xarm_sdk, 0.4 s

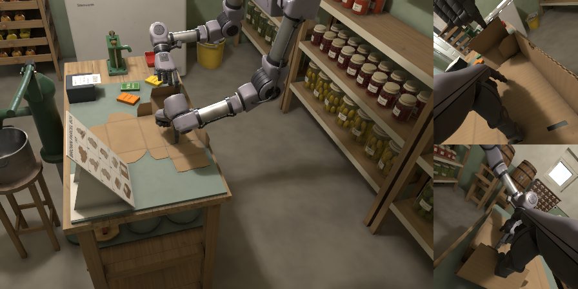R 344 -109 938, 0 27 -96, -1 96 27, 28, tips 16 16 111, 23 75 112, 5 44 73, -11 40 65, -27 38 59. L 378 24 825, 1 -2 -100, -14 99 -2, 72, tips 15 14 122, 26 -103 125, 5 -43 75, -11 -40 66, -27 -38 60. Base. Camera 588 1114 1726, -26 -71 -66, -95 30 6
right.set_servo_cartesian([344.1, -108.6, 938.2, 164.3, 0.1, -179.4])
right.set_gripper_position(250)
right.move_thumb(15.6, 16.2, 110.7)
right.move_index(23.4, 75.3, 111.7)
right.move_middle(5.0, 43.6, 72.7)
right.move_ring(-11.3, 40.1, 65.0)
right.move_little(-27.1, 37.6, 58.5)
left.set_servo_cartesian([377.5, 24.4, 825.0, -179.1, 0.2, -172.2])
left.set_gripper_position(638)
left.move_thumb(14.8, 14.0, 121.7)
left.move_index(25.6, -102.7, 125.2)
left.move_middle(5.0, -43.4, 74.6)
left.move_ring(-11.3, -39.8, 66.2)
left.move_little(-27.1, -37.7, 59.5)
base.move(0.0, 0.0, 0.0)

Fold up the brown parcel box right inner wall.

right.set_servo_cartesian([339.3, -55.8, 917.6, 164.2, 0.0, -179.4])
right.set_gripper_position(218)
right.move_thumb(15.5, 18.6, 110.1)
right.move_index(23.4, 73.7, 110.5)
right.move_middle(5.0, 43.5, 70.8)
right.move_ring(-11.3, 40.1, 62.8)
right.move_little(-27.1, 37.6, 56.5)
left.set_servo_cartesian([369.1, 27.0, 807.9, -179.8, 0.1, -172.6])
left.set_gripper_position(507)
left.move_thumb(15.8, 8.0, 123.7)
left.move_index(23.8, -90.7, 127.3)
left.move_middle(5.0, -43.3, 74.5)
left.move_ring(-11.1, -39.9, 66.6)
left.move_little(-27.0, -37.7, 59.4)
base.move(0.2, 0.1, 0.0)
